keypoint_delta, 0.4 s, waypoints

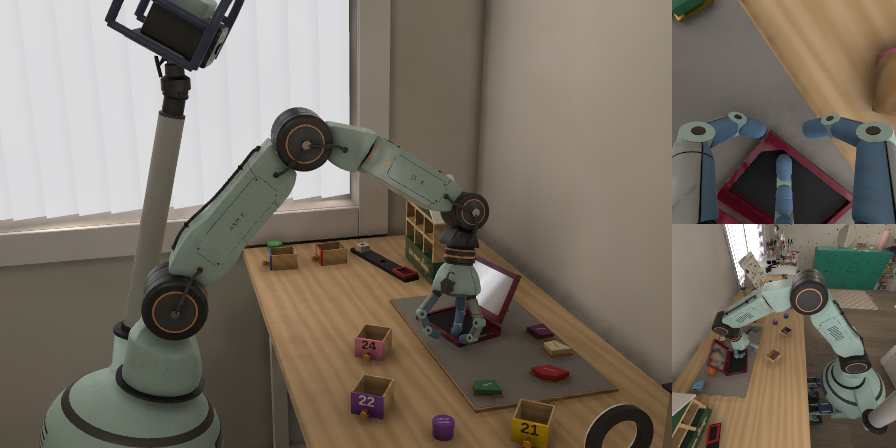R 218 684 1353, -10 97 -24, -63 13 77, 45, tips 0 -30 133, 26 15 133, -26 15 133. Base. Camera 1467, 0 31 95, 100 1 0

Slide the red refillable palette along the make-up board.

R493501478500498495495499502t500500500i501500500m499500500 B500500500
